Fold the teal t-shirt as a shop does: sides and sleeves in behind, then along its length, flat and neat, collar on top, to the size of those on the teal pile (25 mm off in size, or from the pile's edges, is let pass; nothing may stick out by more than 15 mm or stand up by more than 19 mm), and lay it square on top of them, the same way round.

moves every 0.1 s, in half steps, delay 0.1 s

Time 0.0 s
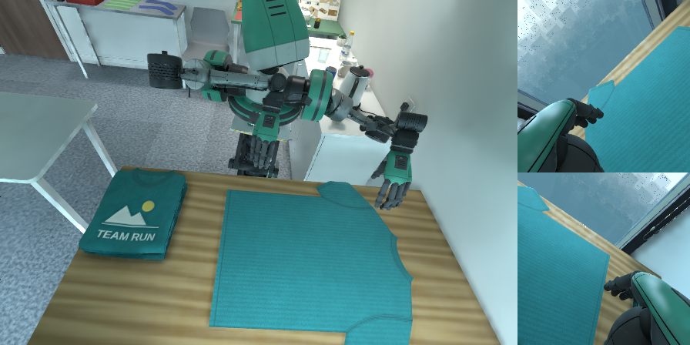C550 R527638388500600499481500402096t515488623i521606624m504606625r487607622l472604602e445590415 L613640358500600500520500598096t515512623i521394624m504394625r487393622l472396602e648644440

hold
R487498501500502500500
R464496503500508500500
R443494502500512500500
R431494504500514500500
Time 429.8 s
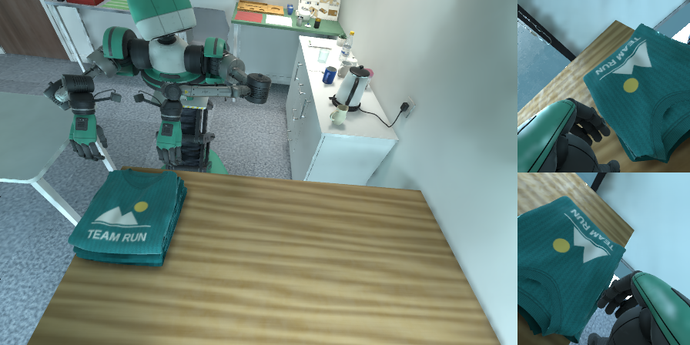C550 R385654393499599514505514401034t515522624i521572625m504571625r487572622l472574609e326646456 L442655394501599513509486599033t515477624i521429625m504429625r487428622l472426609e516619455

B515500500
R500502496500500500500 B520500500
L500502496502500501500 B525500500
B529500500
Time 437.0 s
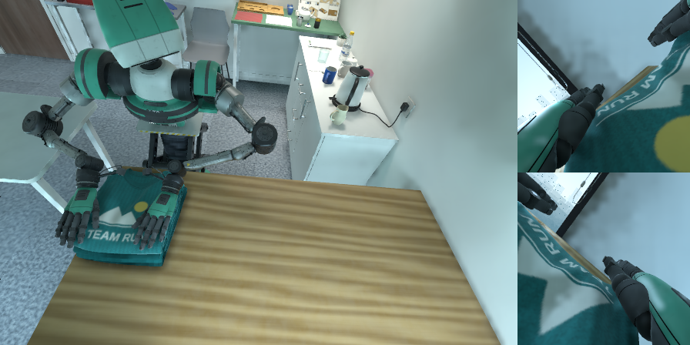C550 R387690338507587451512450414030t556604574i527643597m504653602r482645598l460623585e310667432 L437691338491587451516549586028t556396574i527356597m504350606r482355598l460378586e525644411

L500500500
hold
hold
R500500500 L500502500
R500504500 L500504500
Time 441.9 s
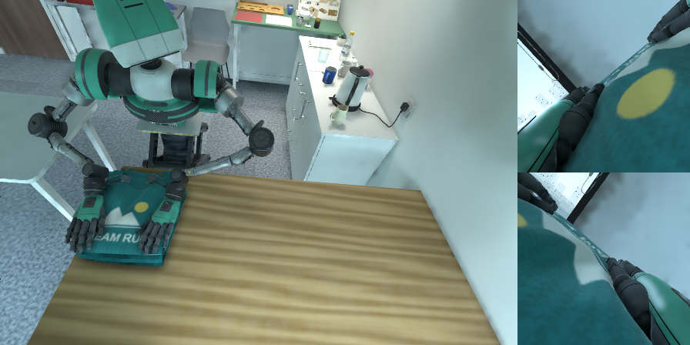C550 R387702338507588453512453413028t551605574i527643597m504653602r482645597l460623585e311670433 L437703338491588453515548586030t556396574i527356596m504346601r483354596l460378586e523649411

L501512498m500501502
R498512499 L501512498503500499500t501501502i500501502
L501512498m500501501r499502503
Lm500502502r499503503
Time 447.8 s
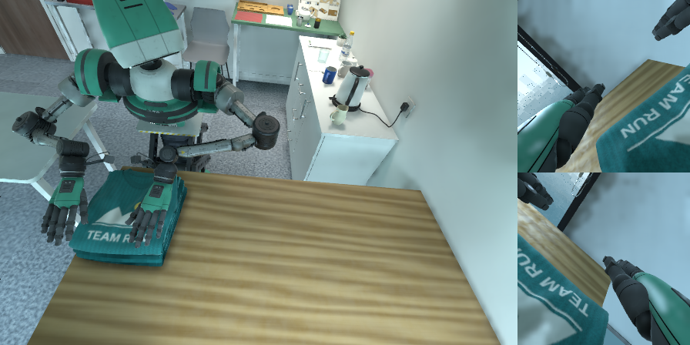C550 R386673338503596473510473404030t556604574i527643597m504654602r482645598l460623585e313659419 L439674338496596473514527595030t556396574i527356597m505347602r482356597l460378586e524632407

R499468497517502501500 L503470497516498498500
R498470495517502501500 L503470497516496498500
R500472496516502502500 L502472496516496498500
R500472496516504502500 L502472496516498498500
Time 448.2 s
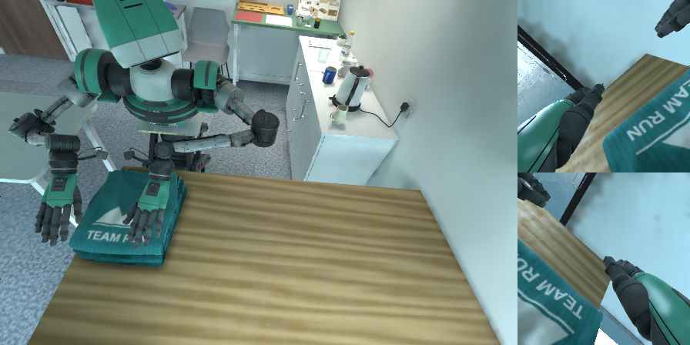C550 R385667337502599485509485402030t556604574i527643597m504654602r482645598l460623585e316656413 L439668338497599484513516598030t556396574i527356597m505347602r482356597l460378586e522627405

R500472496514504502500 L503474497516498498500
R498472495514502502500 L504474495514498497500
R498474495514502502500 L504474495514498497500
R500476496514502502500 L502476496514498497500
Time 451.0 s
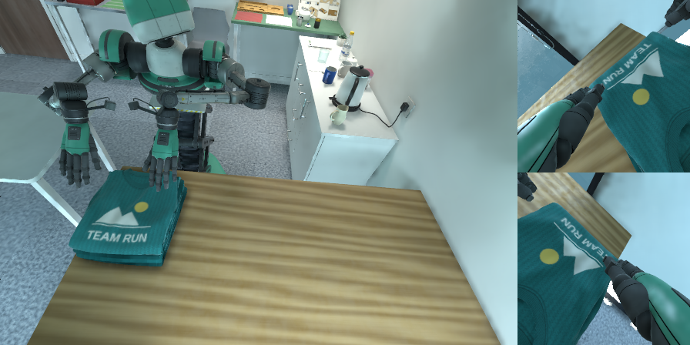C550 R386653385499599513505513401030t556604574i527643597m504654602r482645598l460623585e327645450 L442654386501599513509487599030t556396574i527356597m505347602r482356597l460378586e515620449

hold
hold
hold
hold
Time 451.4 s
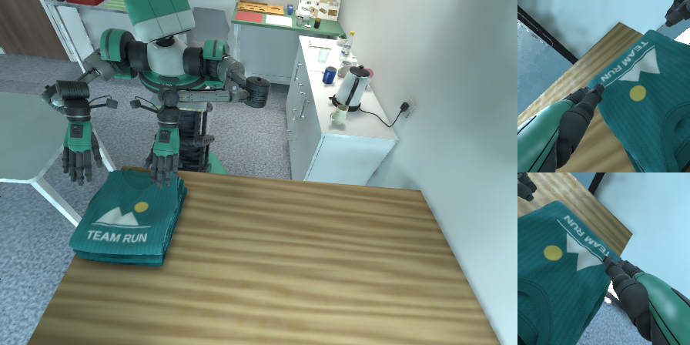C550 R385654384499599514505514401030t556604574i527643597m504654602r482645598l460623585e327645450 L442655385501599514509486599030t556396574i527356597m505347602r482356597l460378586e515620449

hold
hold
hold
hold
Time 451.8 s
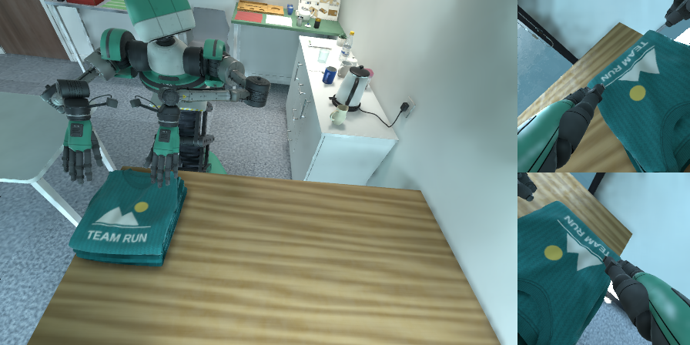C550 R386654385499599514505514401030t556604574i527643597m504654602r482645598l460623585e327645450 L442655386501599513509487599030t556396574i527356597m505347602r482356597l460378586e515620449

hold
R496500500497502497500 L503498499498498504500
R493500497495502491500 L505500493496498509500
R491502496494504489500 L506502490495498511500
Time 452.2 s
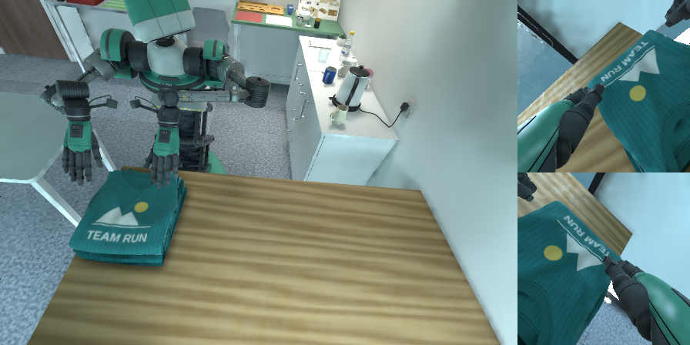C550 R385654385501599513505513401030t556604574i527643597m504654602r482645598l460623585e326646451 L442655386500599513508487599030t556396574i527356597m505347602r482356597l460378586e516620450

R492502494495504487500 L506502490495496513500
R490506494495504487500 L508502490495496513500
R488506493493504484500 L509502489494496515500
R489506495493504484500 L507502488494496515500
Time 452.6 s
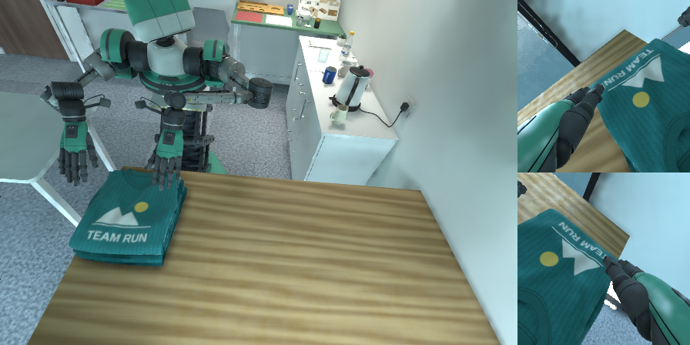C550 R383655383510599509503508400030t556604574i527643597m504654602r482645598l460623585e323649454 L443655383491599509507492599030t556396574i527356597m505347602r482356597l460378586e519623452

R489506495492506484500 L508504486493494517500
R488506493492506484500 L508506486493494517500
R488508493492506482500 L510504487492496519500
R488508493491506481500 L508504486492496519500
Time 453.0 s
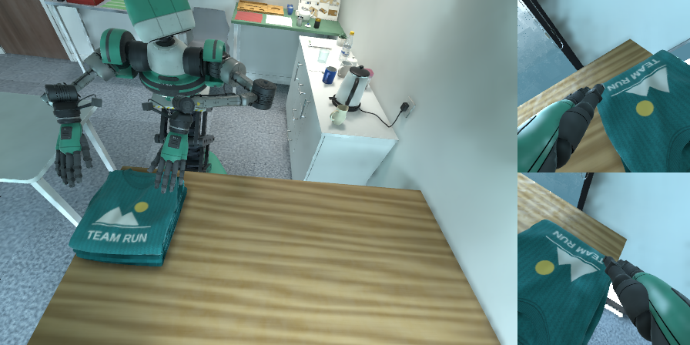C550 R381656381522598502500502400030t556604574i527643597m504654602r482645598l460623585e319653459 L444656380479598504504497600030t556396574i527356597m505347602r482356597l460378586e523626455

R488510493491506481500 L509504484492494519500
R489508491491506481500 L508506486492494519500
R490510492491506481500 L508506486490494520500
R490512492489506478500 L508508486491494522500
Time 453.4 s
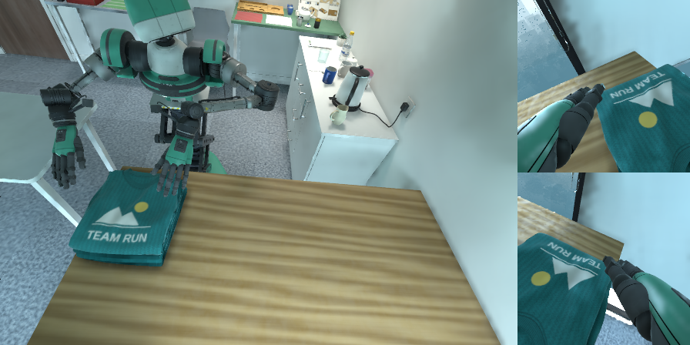C550 R380658379535594495496496400030t556604574i527643597m504654602r482645598l460623585e315657465 L446657377466594497500503600030t556396574i527356597m505347602r482356597l460378586e526629459

R490512494489506478500 L507508483491494522500
R490514494489508478500 L507508483491494522500
R490514492489508478500 L504508484491494522500
R490514492490508477500 L506508485491494522500
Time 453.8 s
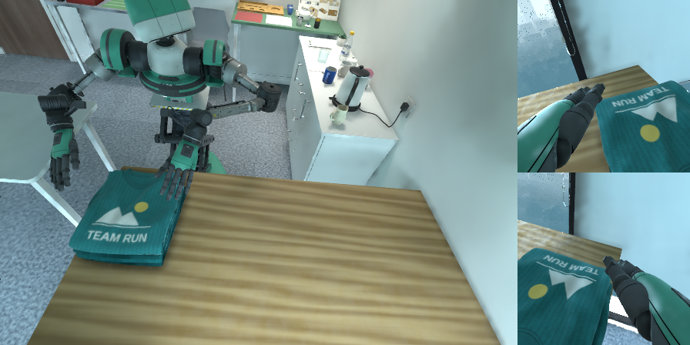C550 R378660377548586486490490401030t556604574i527643597m504654602r483645598l460623585e312661472 L446658373452587489495509599030t556396574i527356597m505347602r482356597l460378586e529633462

R492514493490506477500 L504508484491494522500
R494516493488506476500 L504510484491494522500e509512515
R495516491488508478500 L504510484490492524500e508512512
R494516493488508478500 L502510484490492524500
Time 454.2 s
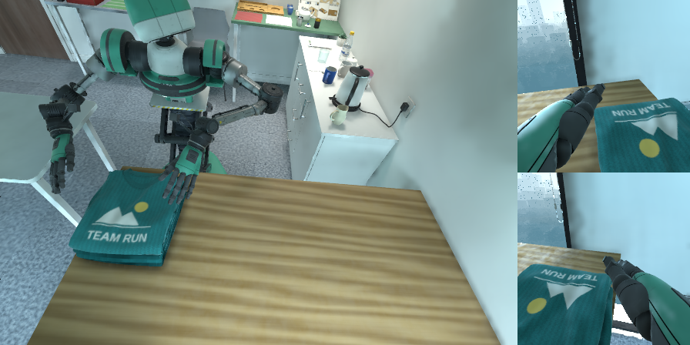C550 R377663375561576478484484403030t556604574i527643597m504654602r483645598l460623585e311666478 L447660369440578482489514598030t556396574i527356597m505347602r482356597l460378586e531635465

R496520494490508477500 L500512485490494524500
R497516492490508477500 L500510485489494521500
R497518492492508477500 L502512486491494522500
R499518493492508477500 L499512487493492523500
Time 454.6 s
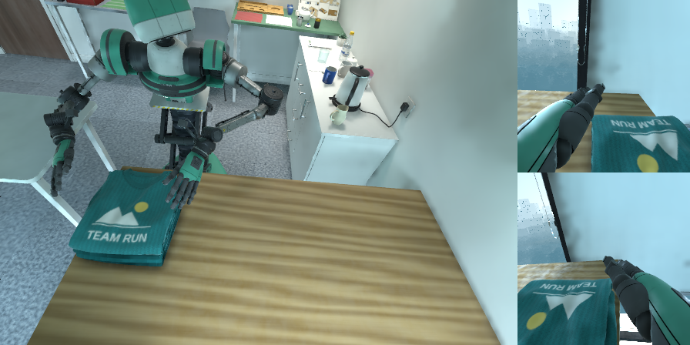C550 R376666373571563469475481405030t556604574i527643597m504654602r483645598l460623585e312672484 L447662365430566473481519596030t556396574i527356597m505347602r482356597l460378586e532640467

R499518493495508476500 L498510484495492524500
R500520494496506477500 L495512485497492523500
R500520494498506480500 L495512485497492523500
R503520493498508480500 L497512486497492523500
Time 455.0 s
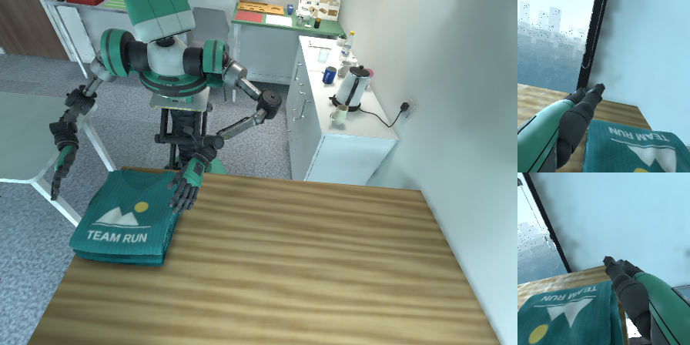C550 R376669372578550463468482407030t556604574i527643597m504654602r483645598l460623585e315677488 L446664362422553467473518594030t556396574i527356597m505347602r482356597l460378586e530647467

R505520493498508480500 L495512485497494523500
R507520494498508480500 L495512487497494523500
R505520493498508480500 L494512489498492521500
R505520493497506481500 L494512489498492521500
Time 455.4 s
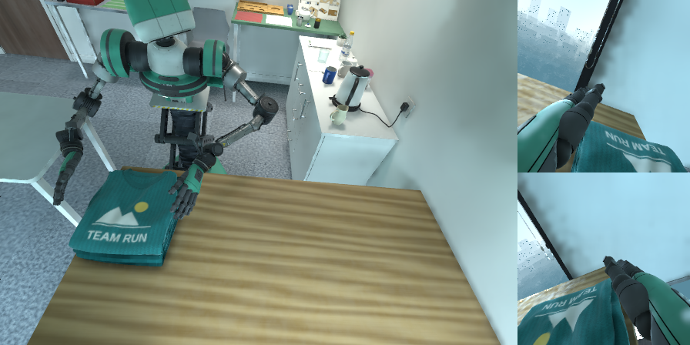C550 R377673370583537458460486409030t556604574i527643597m504654602r483645598l460623585e320682491 L445666359416539462466515593030t556396574i527356597m505347602r482356597l460378586e526656468

R507520494497506481500 L493512486498492521500
R509520495497506481500 L493512486498494521500
R509520495497506481500 L494512489498494521500
R509520495497506481500 L493512491499494519500
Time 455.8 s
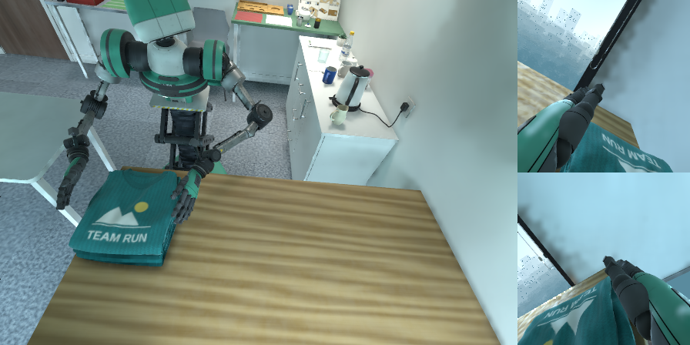C550 R378676368585525454455489411030t556604574i527643597m504654602r483645598l460623585e325686492 L444668356413526458459511591030t556396574i527356597m505347602r482356597l460378586e521666469

R508520497499506482500 L490510492499494517500
R508520497498506484500 L491508490498494516500
R509518495497506486500 L493510491498494516500
R509516495497506486500 L493512491498494516500
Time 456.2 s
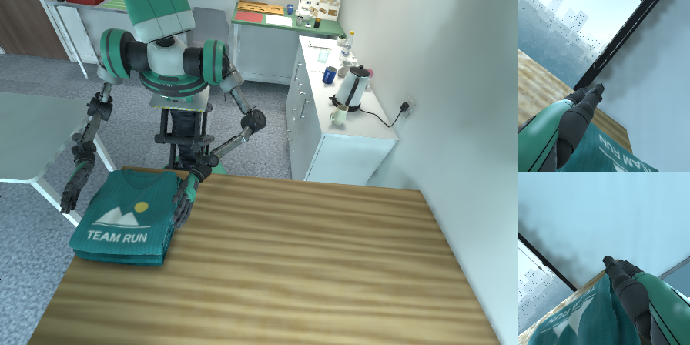C550 R380680367585514450450494414030t556604574i527643597m504654602r483645598l460623585e330689494 L442670354413515454454507589030t556396574i527356597m505347602r482356597l460378586e513674471

R510516497499506487500 L492510493498494514500
R508516497499504487500 L492508493498496514500
R508514497498504488500 L494506493499496513500
R506512496498504488500 L494506493499496513500
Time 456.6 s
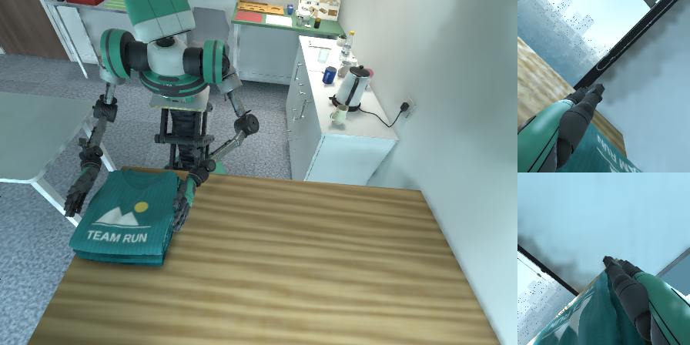C550 R381683366585505447447498415030t556604574i527643597m504654602r483645598l460623585e334691494 L441672352413505451451503587030t556396574i527356597m505347602r482356597l460378586e506680472

R507512499497504490500 L493506495498496510500
L494504498
R502502501501500498500 L498500499499498502500
hold
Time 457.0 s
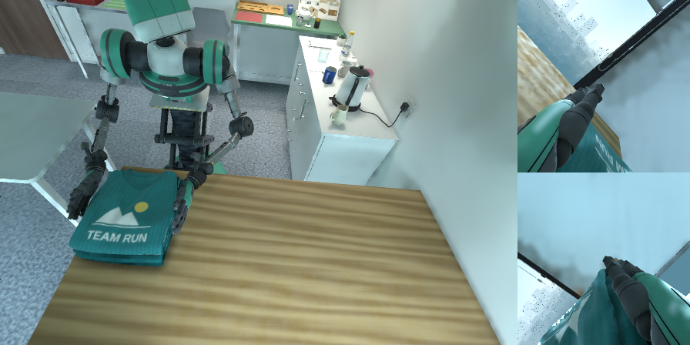C550 R382685366584500445445499416030t556604574i527643597m504654602r483645598l460623585e335692494 L440673351414500449449501586030t556396574i527356597m505347602r482356597l460378586e502683473

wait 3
R500498500
hold
hold
R502500501 L498500499
R504502500 L498500495
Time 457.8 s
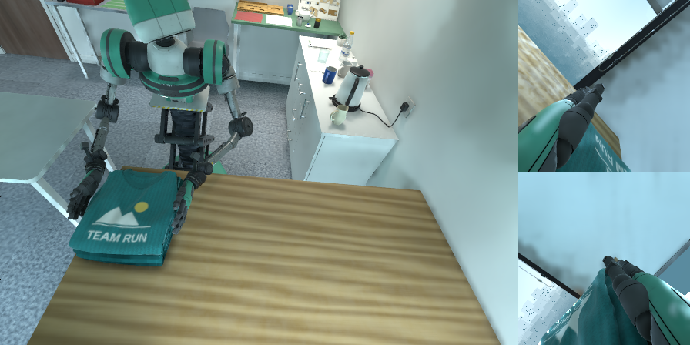C550 R382685366584500445445500416030t556604574i527643597m504654602r483645598l460623585e336692494 L440673351414500449449500586030t556396574i527356597m505347602r482356597l460378586e502683473

R504504500 L496500490
R504504500 L496500490
R504504500 L496500490
R504504500 L496500490
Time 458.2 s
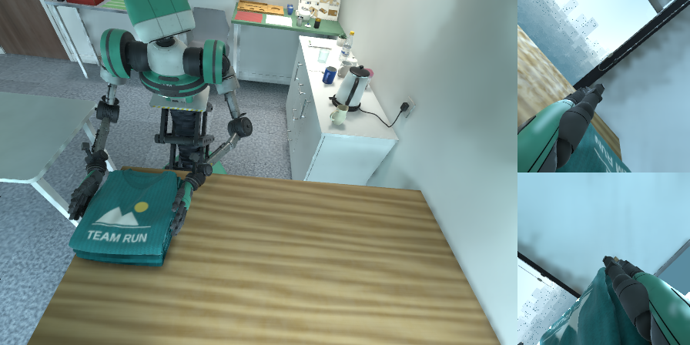C550 R383686366584500445445500416030t556604574i527643597m504654602r483645598l460623585e336692494 L440673349414500449449500586030t556396574i527356597m505347602r482356597l460378586e501683471

R504502500 L496500490
R504502500 L496500490
R506504500 L496500488
R506504500 L496500490
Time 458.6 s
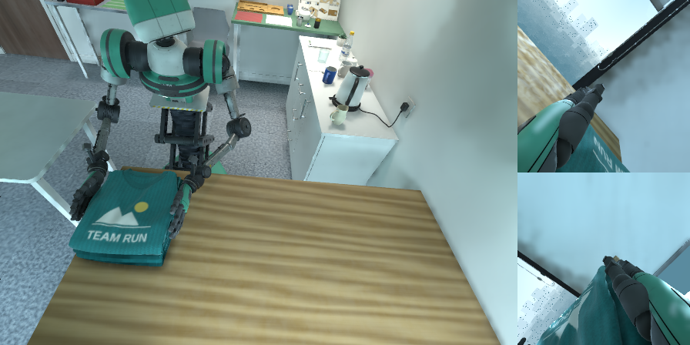C550 R384686365584500445445500416030t556604574i527643597m504654602r483645598l460623585e337693494 L439673347414500449449500586030t556396574i527356597m505347602r482356597l460378586e499682469

L496502490
R504502500 L496500490
R506502500498500499500 L494498489
R506502500 L496500490
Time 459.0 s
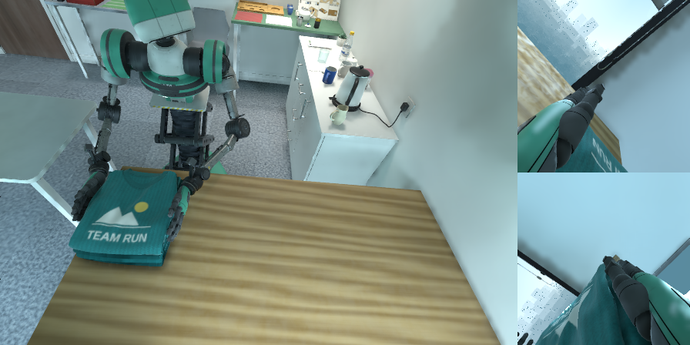C550 R385687365584500445445500416030t556604574i527643597m504654602r483645598l460623585e338693494 L438673344414500449449500586030t556396574i527356597m505347602r482356597l460378586e498681467

R506500500 L496500490
R506500500 L496500490
R508498501 L494498489
R506498500 L493500491
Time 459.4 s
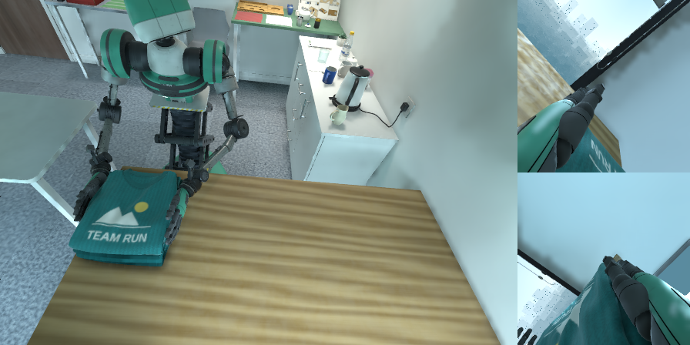C550 R387687365584500445445499416030t556604574i527643597m504654602r483645598l460623585e339693494 L437673342414500449449500586030t556396574i527356597m505347602r482356597l460378586e496680465

R508498501 L495502491
R508500501 L495500491
R509498499 L494500493502502501500
R507498499 L495498496
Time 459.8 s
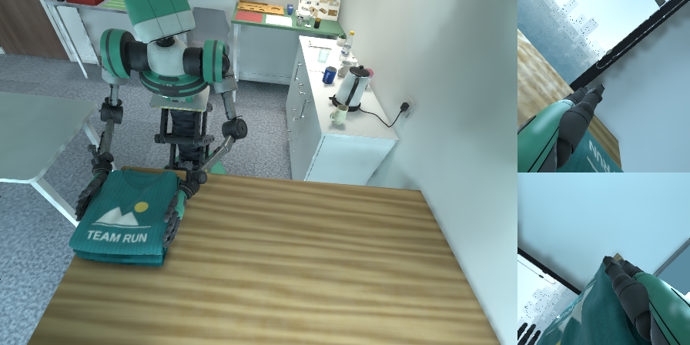C550 R388687365584500445445500416030t556604574i527643597m504654602r483645598l460623585e341694494 L436674340414500449449500586030t556396574i527356597m505347602r482356597l460378586e495679463

R506496500 L497500497500500500500
R506494500 L496500498
R506492500 L494500500
R506490500 L494498498
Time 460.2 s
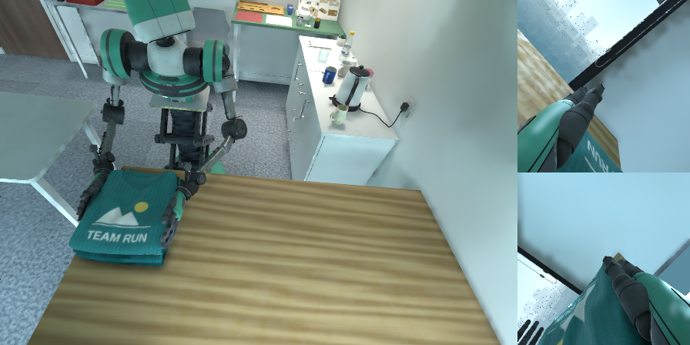C550 R390687365584500445445500416030t556604574i527643597m504654602r483645598l460623585e343695494 L435674339414500449449500586030t556396574i527356597m505347602r482356597l460378586e494679463

R506492500
R504492500 L496498498
R504494500 L496498500
R504494500 L496498500
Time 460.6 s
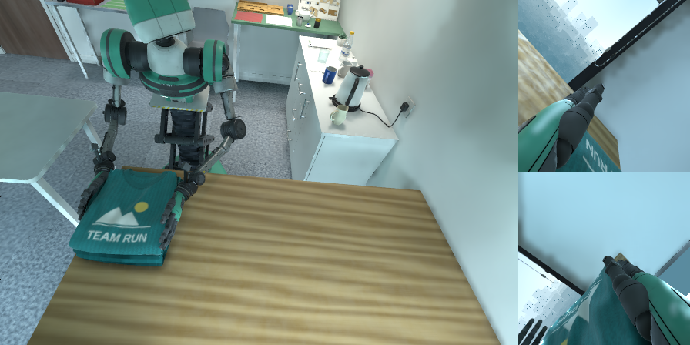C550 R391685365584500445445499416030t556604574i527643597m504654602r483645598l460623585e345695494 L434674339414500449449500586030t556396574i527356597m505347602r482356597l460378586e493679462

R506496500 L496498500
R506496500 L496500500
R506496502 L496500498
R506496502 L496500498
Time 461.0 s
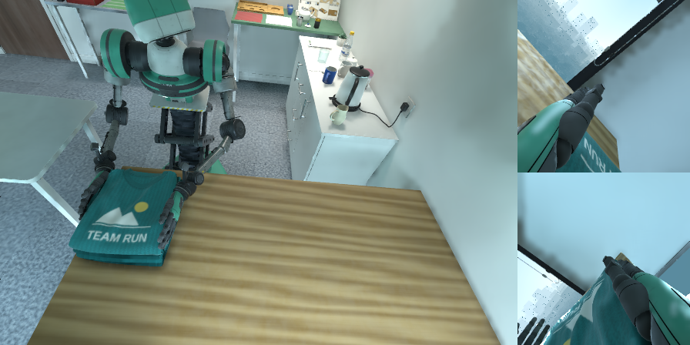C550 R392684365584500445445500416030t556604574i527643597m504654602r483645598l460623585e346696494 L433674339414500449449500586030t556396574i527356597m505347602r482356597l460378586e492679462

R506498500 L496498500
hold
R505498498 L497500501
R507498499 L497500501
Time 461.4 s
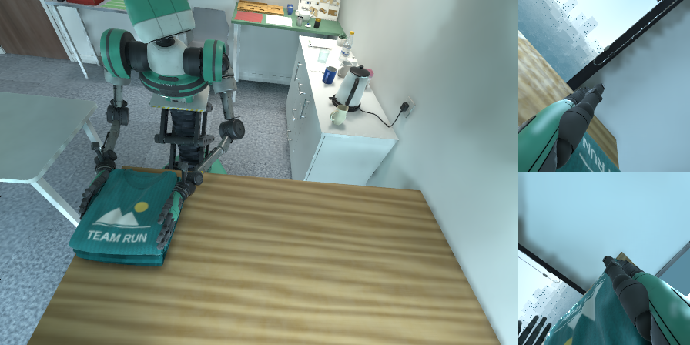C550 R392684365584500445445500416030t556604574i527643597m504654602r483645598l460623585e347696494 L432674339414500449449500586030t556396574i527356597m505347602r482356597l460378586e492679462

R506498500
hold
hold
hold
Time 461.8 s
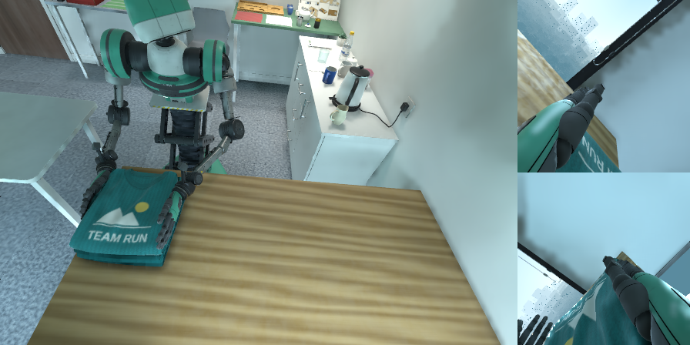C550 R393684365584500445445500416030t556604574i527643597m504654602r482645598l460623585e348696494 L432674339414500449449500586030t556396574i527356597m505347602r482356597l460378586e492680462

Rr500500499
hold
Rr500499500 L500498500
Rr500500501
hold
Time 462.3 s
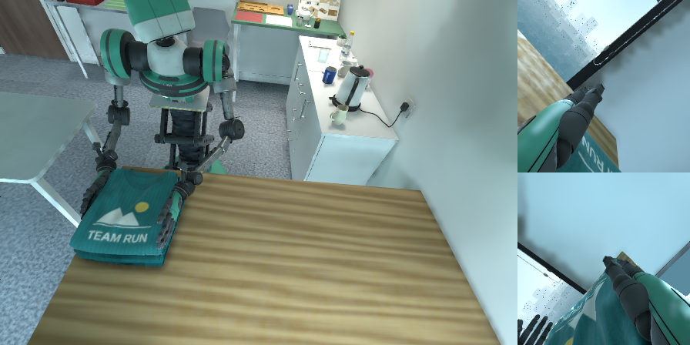C550 R393684365584500445445500416030t556604574i527643597m504654602r482645597l460623585e348696494 L432674339414500449449500586030t556396574i527356597m505347602r482356597l460378586e492679462

hold
R496500500r500500499 L504500500
R489502500r500499500 L509498499
R480502501 L515498500
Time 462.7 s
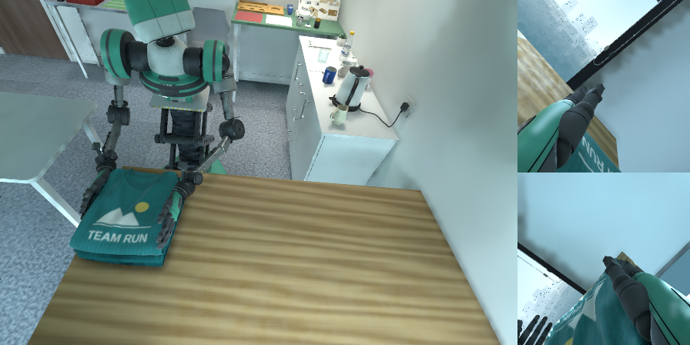C550 R392684365584500445445500416030t556604574i527643597m504654602r483644599l460623585e347696494 L433674339414500449449500586030t556396574i527356597m505347602r482356597l460378586e492679462

R476502501r500499500 L517498501
R476502501r500499500 L519498501
R476502501r500503496 L522496500
R473502502 L520496499
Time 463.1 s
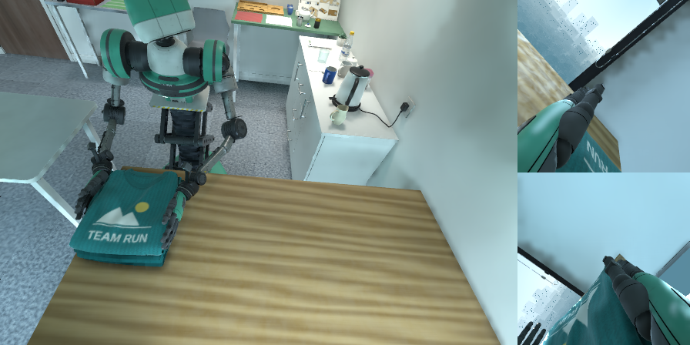C550 R388685365584500445445500416030t556604574i527643597m504654602r483639604l460623585e341694494 L436673339414500449449500586030t556396574i527356597m505347602r482356597l460378586e495678463

R473502502 L520498499
R478502502 L514500502
R485502500 L513500501
R491500501 L508500501
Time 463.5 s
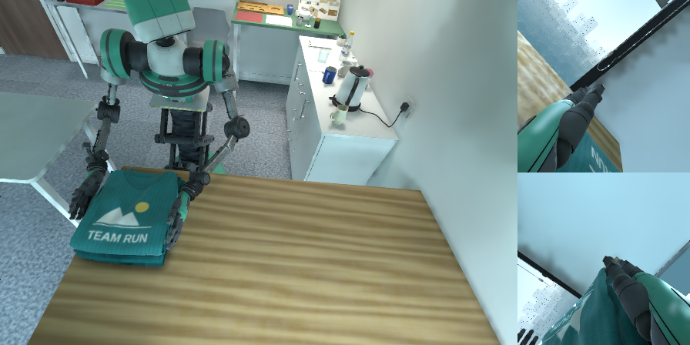C550 R383685366584500445445499416030t556604574i527643597m504654602r483641602l460623585e336692494 L439673339414500449449500586030t556396574i527356597m505347602r482356597l460378586e498677463

L504498500
hold
R500500500502502501500
hold
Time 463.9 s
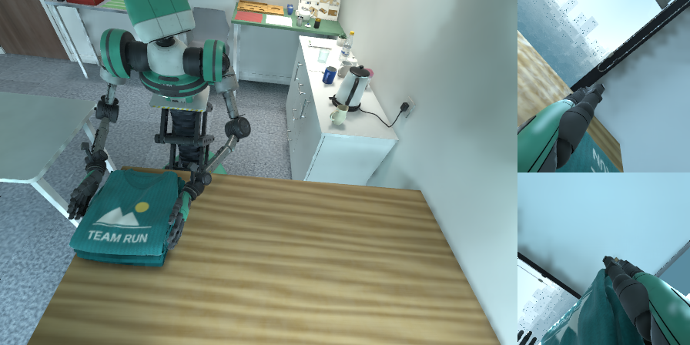C550 R383685366583500445445500417030t556604574i527643597m504654602r483641602l460623585e336692494 L440673339414500449449500586030t556396574i527356597m505347602r482356597l460378586e499677463

hold
R500490500499500502500 L500494504499500497500
R498482499500500504500 L501488507500500494500
R498476499500500506500 L503482510501498492500
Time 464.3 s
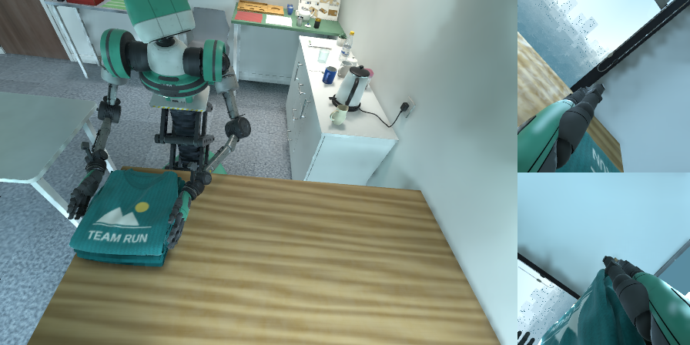C550 R382684365583501445445499417030t556604574i527643597m504654602r483641602l460623585e338693495 L440672339414502449449501586030t556396574i527356597m505347602r482356597l460378586e500677463

R500476500499500508500 L502478512499500491500e523486501
R500474500500500511500 L502478512499500491500
R497472501500500511500 L504476512500500489500
R497472501501500509500 L501476513500500489500
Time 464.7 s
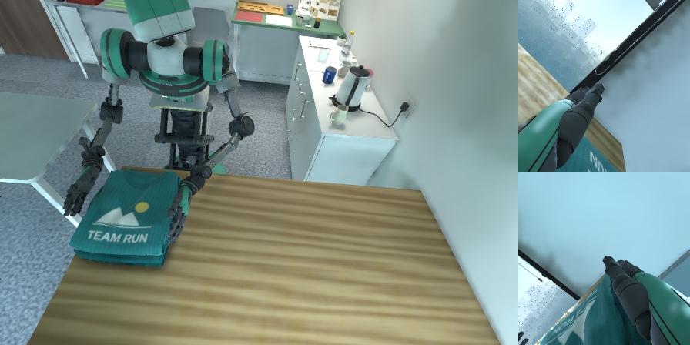C550 R382679366583507445445496417030t556604574i527643597m504654602r483641602l460623585e340694494 L441668342415507449449504586030t556396574i527356597m505347602r482356597l460378586e504674463

R498470499500498511500 L503474514499500487500
R498470499500500511500 L503474514499500487500
R497470501499500513500 L502476516499500487500
R499470502502500512500 L502476516499502487500
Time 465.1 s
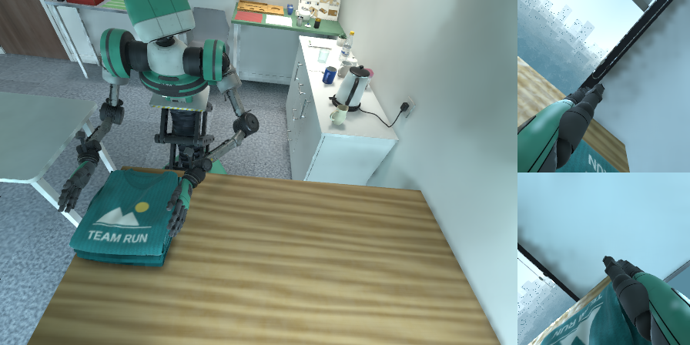C550 R382673366582513445445492417030t556604574i527643597m504654602r483641602l460623585e341694493 L441663345416515448449509586030t556396574i527356597m505347602r482356597l460378586e509671464

R498468499501500513500 L501476518499502487500
R498470499499500513500 L504478517500500485500
R498472499499500513500 L503482519500500485500
R497474501501500513500 L503482519500500485500
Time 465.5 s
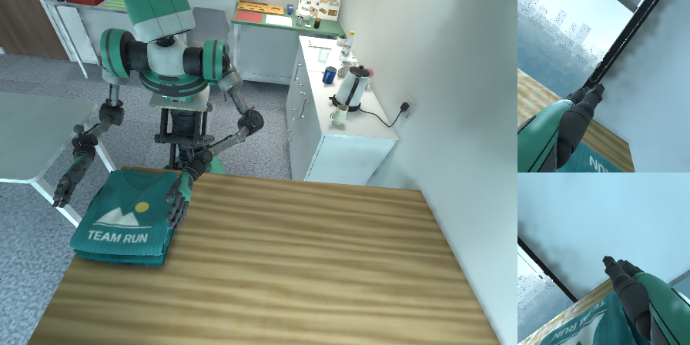C550 R381668366581521445446487417030t556604574i527643597m504654602r483641602l460623585e341693491 L442659348418523449451515586030t556396574i527356597m505347602r482356597l460378586e514667464

R499476502500500515500 L502488520501502483500
R500480500501498518500 L502490520504504480500
R500482500505496519500 L502490520508508480500
R500482500509492521500 L502492520512508477500
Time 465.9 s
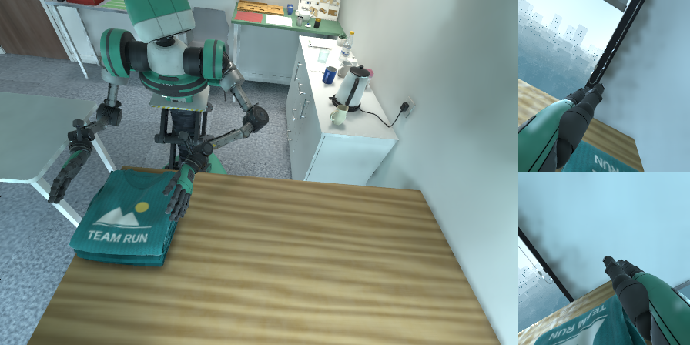C550 R381664366578532446449482416030t556604574i527643597m504654602r483641602l460623585e339691487 L442657352420535452455519587030t556396574i527356597m505347602r482356597l460378586e520660464

R500482500511490522500e461470469 L502494520510510476500
R499482502512490524500 L502494520511510474500
R501484503513490527500 L502492520512510475500
R500484504513490527500 L504492521512510475500
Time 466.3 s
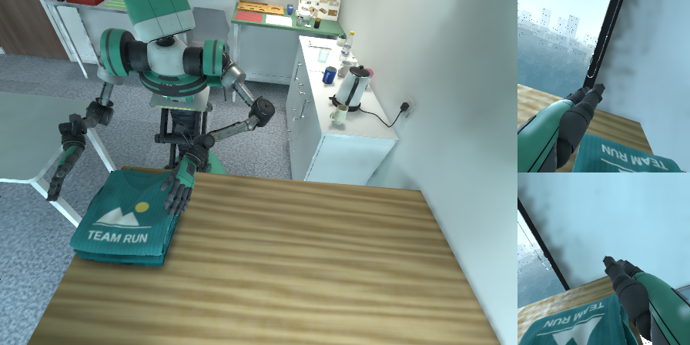C550 R382661366575549455458481411030t556604574i527643597m504654602r483641602l460623585e332685481 L442657357425553460464518592030t556396574i527356597m505347602r482356597l460378586e525650463

R502484505514488525500 L502492522511510474500
R501484507514488525500 L500494522511510474500e509458493
R503486508514490525500 L500492522511510474500
R501486509513490527500 L500492522512510475500
